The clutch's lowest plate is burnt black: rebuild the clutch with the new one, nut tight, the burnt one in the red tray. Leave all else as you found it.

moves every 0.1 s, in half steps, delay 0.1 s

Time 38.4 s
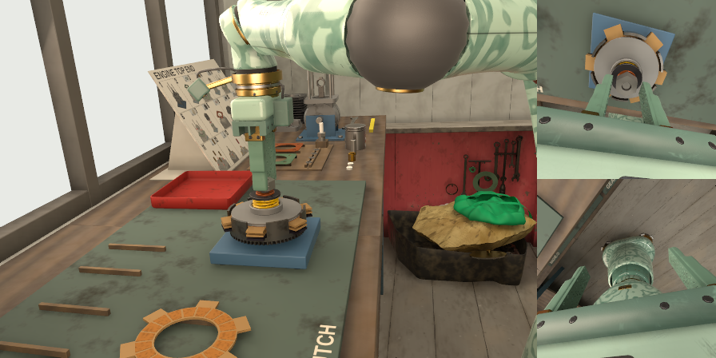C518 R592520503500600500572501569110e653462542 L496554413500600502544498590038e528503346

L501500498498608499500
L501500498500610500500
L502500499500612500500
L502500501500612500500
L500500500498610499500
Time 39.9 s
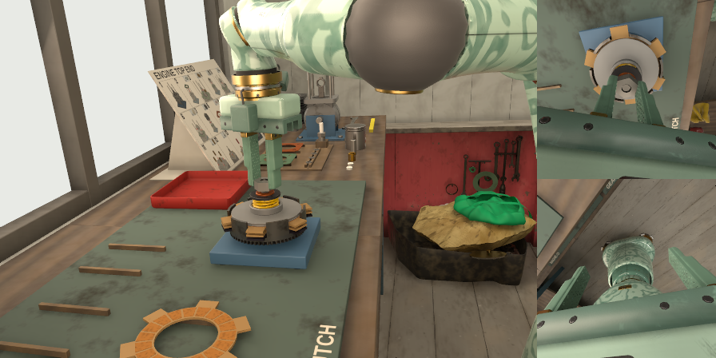C518 R592520503500600500572501569110e653462542 L496554413500600502581501441026e527504346

L502498499500452500500
L502498499500412500500
L502498499500394500500
L502496499500388500500
L502496499502388501500
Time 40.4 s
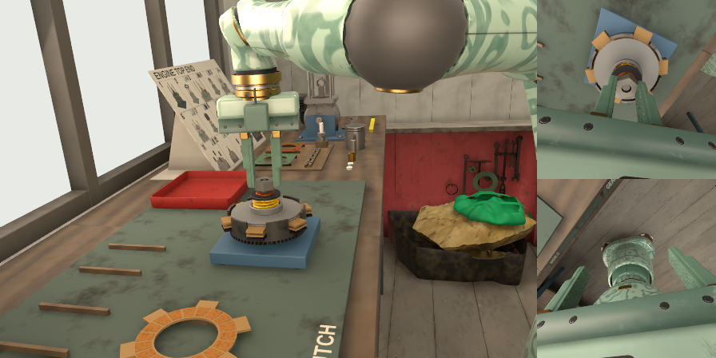C518 R592520503500600500572501569110e653462542 L496554413500600501599500513026e527503346

L502496499502390501500
L502498499500390500500
L502498499500388500500
L502498499500388500500
L504496499502398501500e499504498
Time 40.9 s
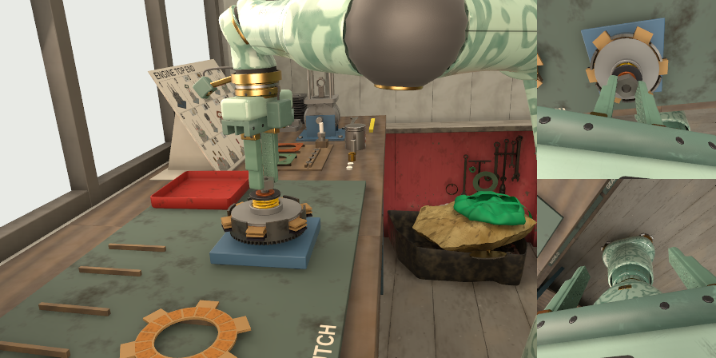C518 R592520503500600500572501569110e653462542 L496554412500600501539499592026e527503346

L504496499502434501500
hold
hold
hold
L502498499501500498512
hold
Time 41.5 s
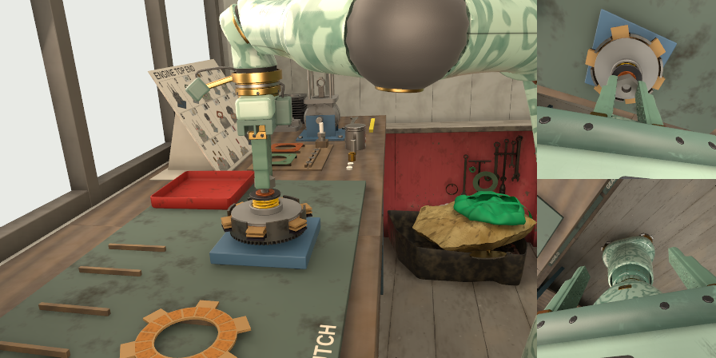C518 R592520503500600500572501569110e653462542 L496554412500600502511498599026e528503346

hold
hold
L502500501498526499500
L502500501498570499500
L500500500500600500500
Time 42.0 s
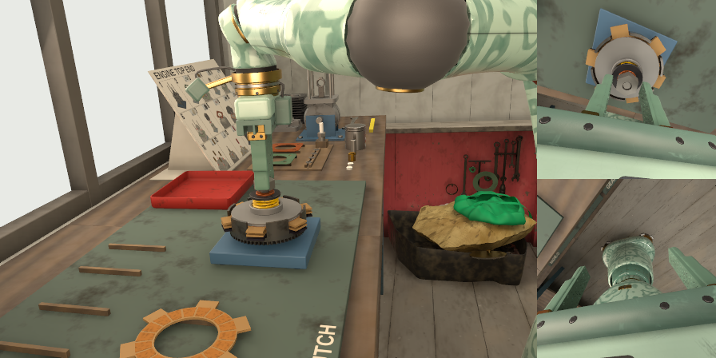C518 R592520503500600500572501569110e653462542 L496554412501600501525499597038e527504346

L500500500500610500500
L501500498500610500500
L501500498500610500500
L500500500500612500500
L502500501498610499500
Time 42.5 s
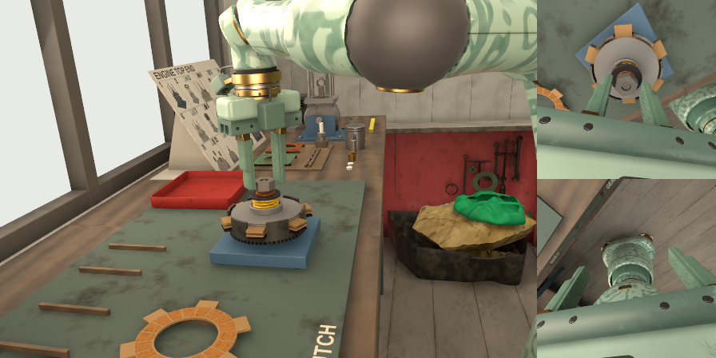C518 R592520503500600500572501569110e653462542 L496554412500600502596499529038e528503346

L502500501498612499500
L500500500500612500500
L501500498500586500500
L501498498500540500500
hold
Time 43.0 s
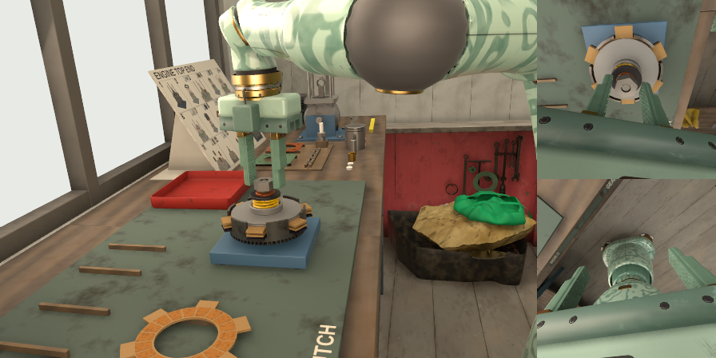C518 R592520503500600500572501569110e653462542 L496554412500600502581501442038e528503346

hold
L502500501500498500462
hold
hold
hold
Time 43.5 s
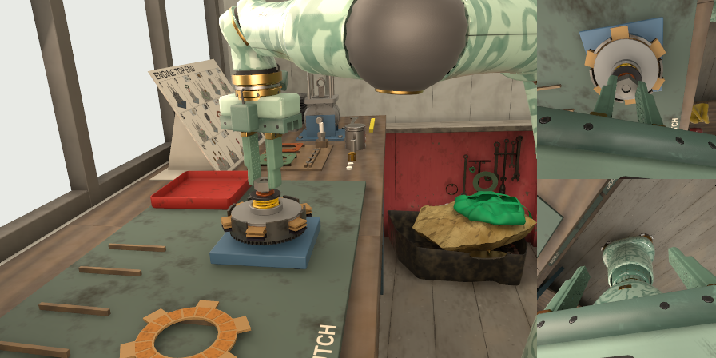C518 R592520503500600500572501569110e653462542 L496554413500600502581501441026e527504346

L501498498500476500500
L501498498500432500500
L501498498500400500500
L501496498500390500500
L502496499500388500500
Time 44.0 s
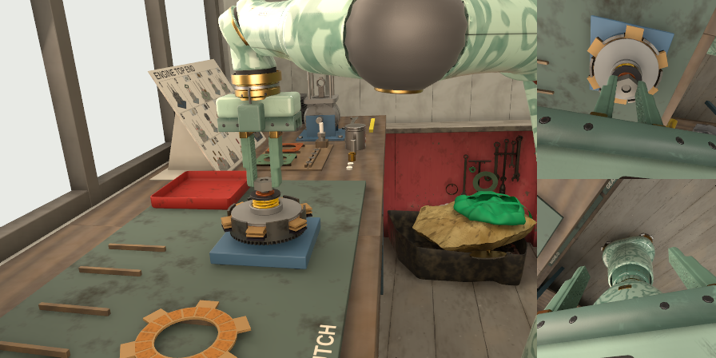C518 R592520503500600500572501569110e653462542 L496554413500600502598500481026e527503346

L502496499500390500500
L503498497500390500500
L503498497500390500500
L504496499500390500500
L504496499500390500500
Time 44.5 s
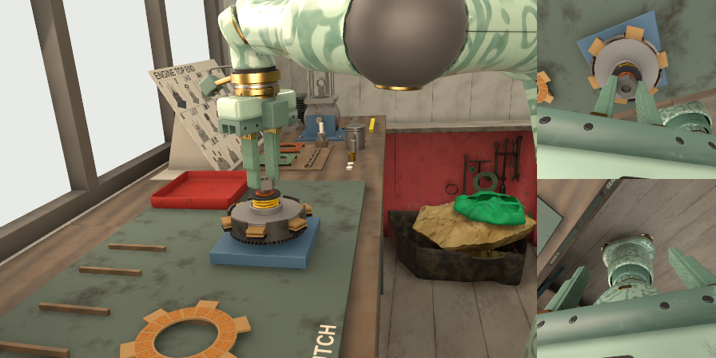C518 R592520503500600500572501569110e653462542 L496554413500600502557499582026e527503346

L504498499500414500500e499504498
L504498499500458500500
hold
L504498499501500498500
L504498499501500498500
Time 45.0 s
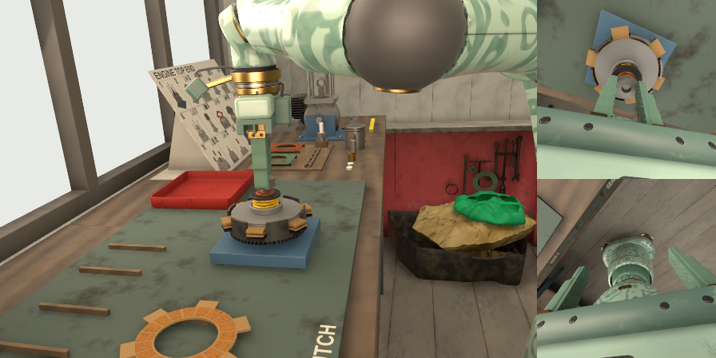C518 R592520503500600500572501569110e653462542 L496553412500600501511499599026e527503346

L504498499500500500512
hold
hold
hold
L500500500501526498500
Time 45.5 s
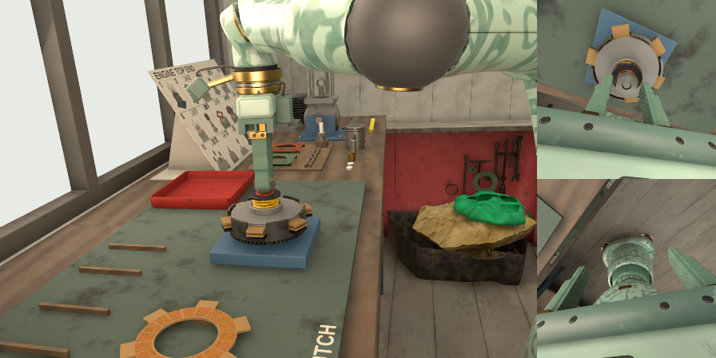C518 R592520503500600500572501569110e653462542 L496553412500600501510499599038e528503346

L500500500501570498500
L502500501500600500500
L502500499500610500500
L501500498498612499500
L500500500498610499500
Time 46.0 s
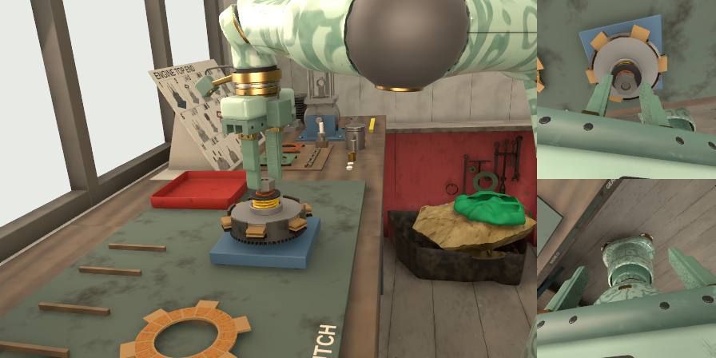C518 R592520503500600500572501569110e653462542 L496554412500600502576499565038e528503346

L500500500500610500500
L501500498500610500500
L502500499500610500500
L502500501500610500500
L500500500500586500500
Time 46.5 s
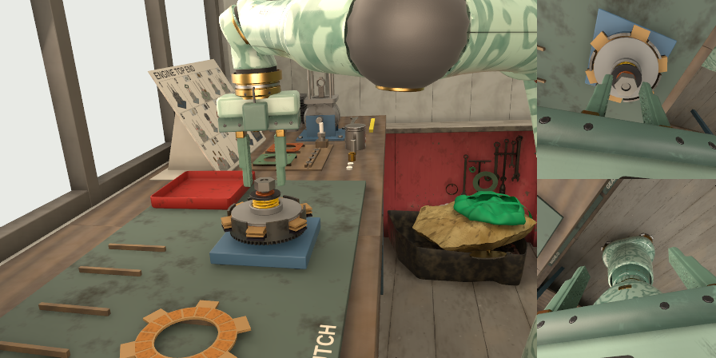C518 R592520503500600500572501569110e653462542 L496554412500600502594500467038e528503346

L500500500500542500500
hold
hold
L501498498500500500462
hold
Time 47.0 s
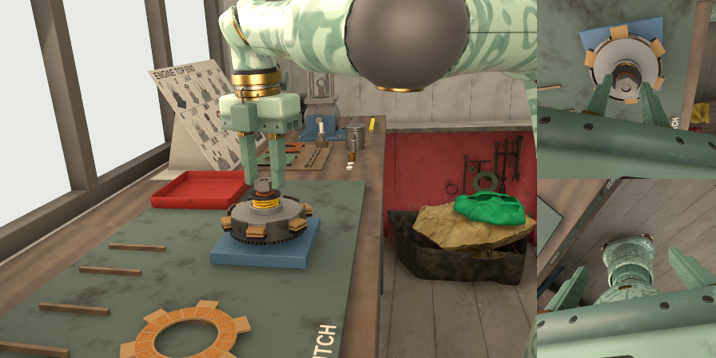C518 R592520503500600500572501569110e653462542 L496554413500600502581501441038e528503346

hold
hold
L502498501500474500500
L502498501500430500500
L502498499500400500500
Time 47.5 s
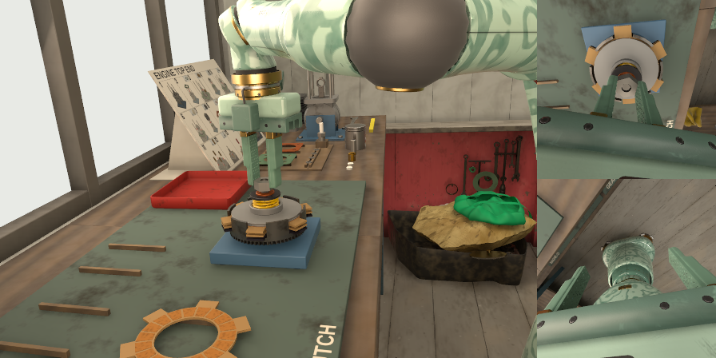C518 R592520503500600500572501569110e653462542 L496554413500600502592500462026e528503346

L502498499500390500500
L502496499500390500500
L502496499500390500500
L502496499500388500500e498506499
L502498499500388500500
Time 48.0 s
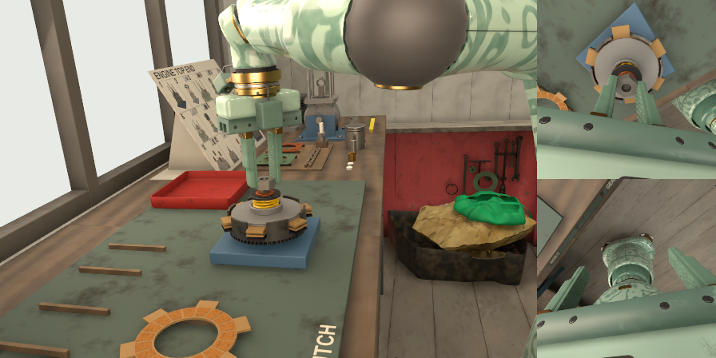C518 R592520503500600500572501569110e653462542 L496554413500600501580499561026e527503346

L502498499500388500500
L502496499502390501500
L502496499502416501500
L502498499500458500500
hold
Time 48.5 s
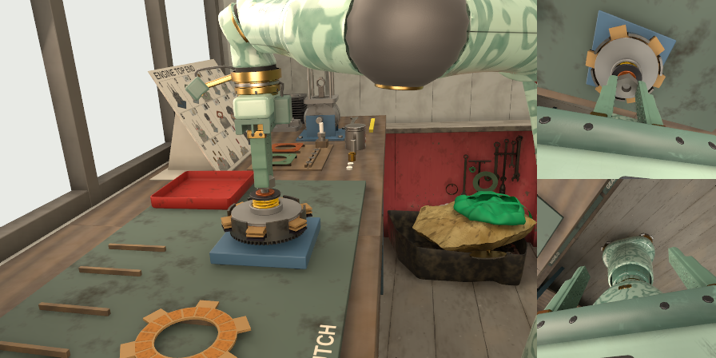C518 R592520503500600500572501569110e653462542 L496553412500600502511498599026e528503346

hold
hold
L502486501
L499474502500498500500
L490474505500490500500
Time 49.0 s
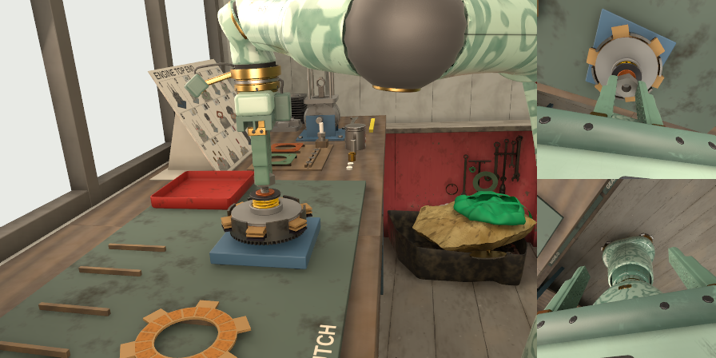C518 R592520503500600500572501569110e653462542 L496551413500600502509498600026e527503347

L477482508500480500500
L467492513500470500500e477530527
L464498516500464500500e478528531
L461498518499464502500
L461504518499464502500
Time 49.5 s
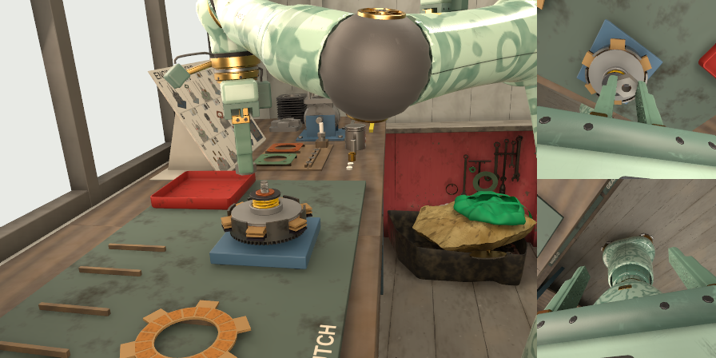C518 R592520503499600500572501569110e653462542 L487548416501600501482499598026e522511354

L464510516499466502500
L469518514499468502500
L469526514502468501500
L464532514502466501500
L462536516499464502500
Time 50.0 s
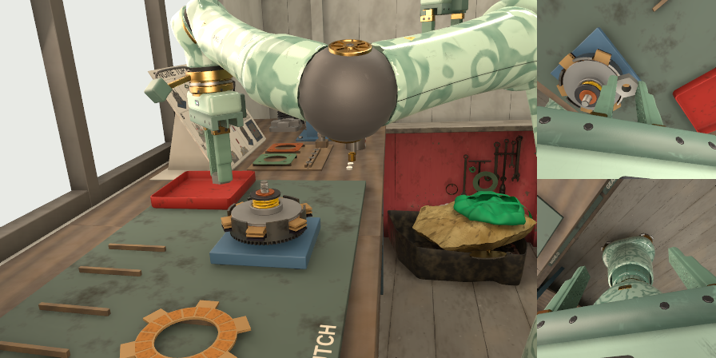C518 R592520503499600500572501569110e653462542 L479553420501600502454499589026e518516361

L464540516499464502500
L471554514499470502500
L478568510499478502500
L488574505502488501500
L496570501502494501500e507534504
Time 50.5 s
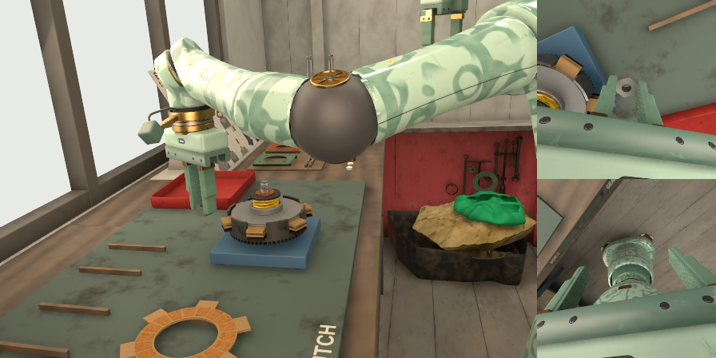C518 R592520503500600500572501569110e653462542 L470568424501600501432500573026e516523368

L500550500
L501528498
L502512501
hold
hold
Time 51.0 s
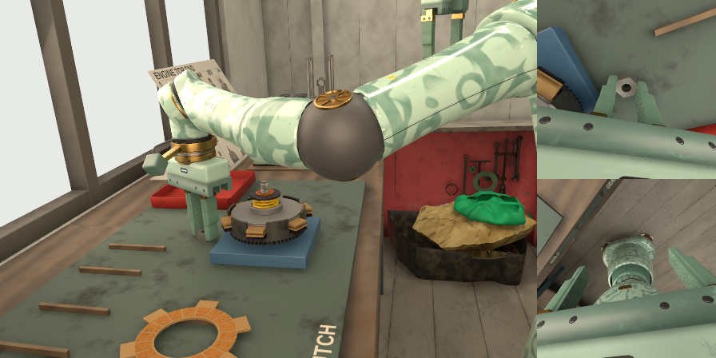C518 R592520503499600500572501569110e653462542 L470578424500600502431499572026e517528369

L502504501498502499516
hold
L500502500500500500500
hold
hold
L502486501
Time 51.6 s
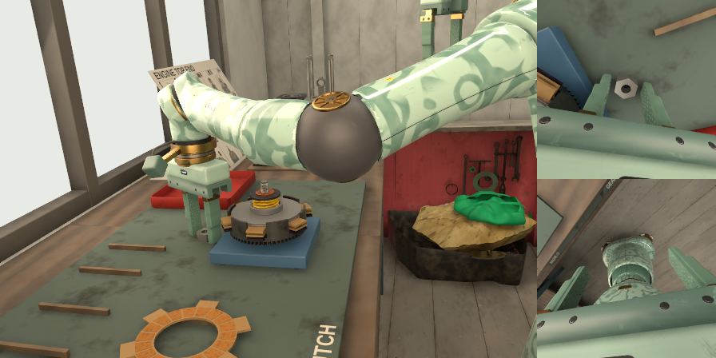C518 R592520503500600500572501569110e653462542 L470578424500600501431499572042e517529369

L500468500
L501442498
L502422499
L507418496
L517426492500500500508
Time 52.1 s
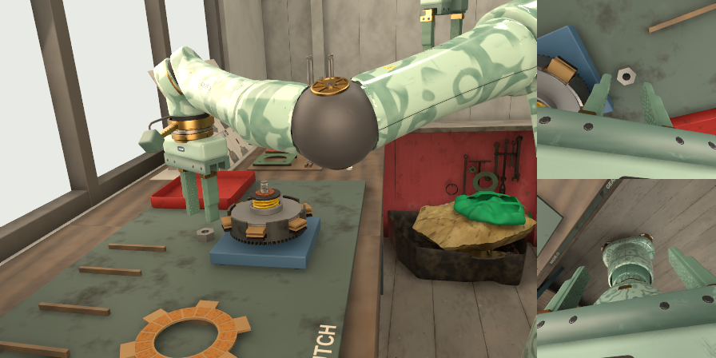C518 R592520503500600500572501569110e653462542 L470564424500600501431499572042e516522368

L534434483
L553440476500500500509
L574456468
L584476464501500498507
L579490465501500498500
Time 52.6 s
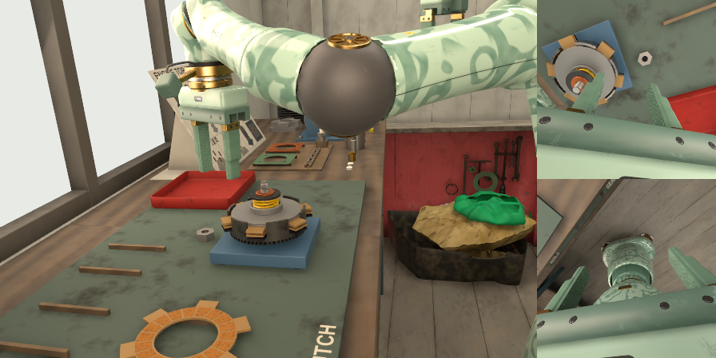C518 R592520503500600500572501569110e653462542 L484550418500600501431499572065e521511355

L567498470
L543506482
L521510492
L509510497
hold
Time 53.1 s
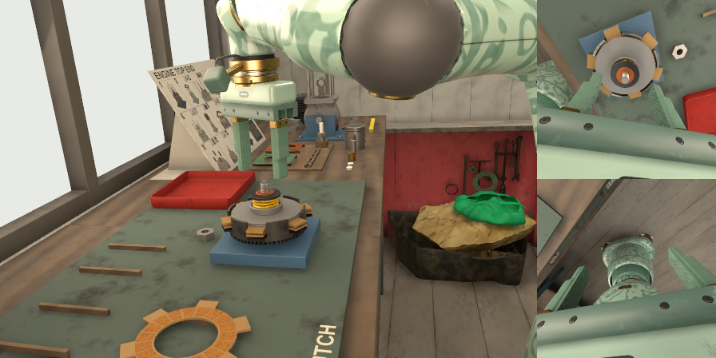C518 R592520503500600500572501569110e653462542 L496550413500600501431499572065e527504347

hold
hold
L500508500
L500520500502500501495
L501534498
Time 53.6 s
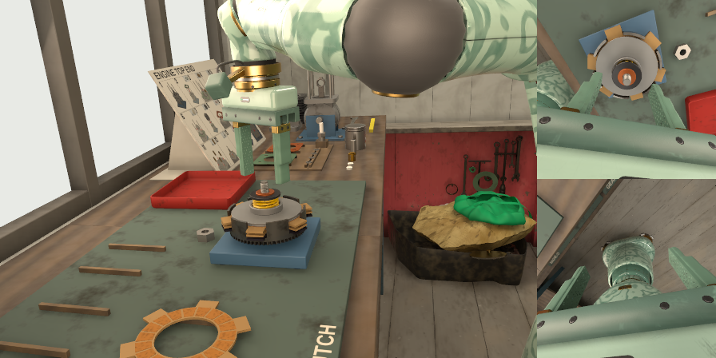C518 R592520503500600500572501569110e653462542 L496553413500600502431499572061e527504346

L502544499500500500496
L502542499
L500534500
L501522498
L501512498
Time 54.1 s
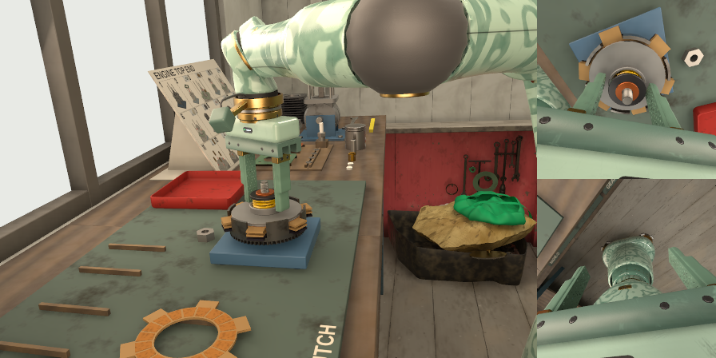C518 R592520503500600500572501569110e653462542 L496563413501600502431499572057e528504346

L502506501
hold
hold
L500500500500500500496
L500498500500500500491
hold
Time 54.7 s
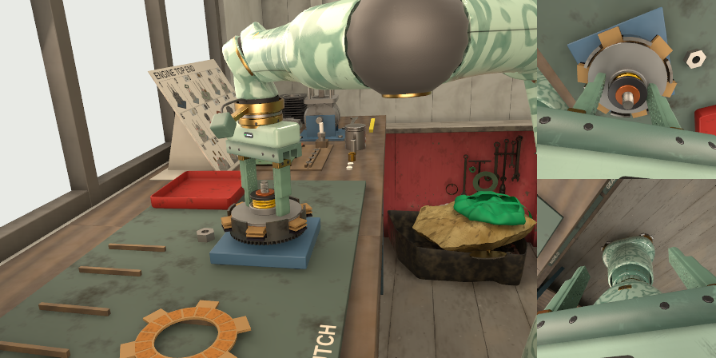C518 R592520503500600500572501569110e653462542 L496564413500600502431499572050e528504346

hold
L500498500500500500490
hold
hold
hold
L502488499
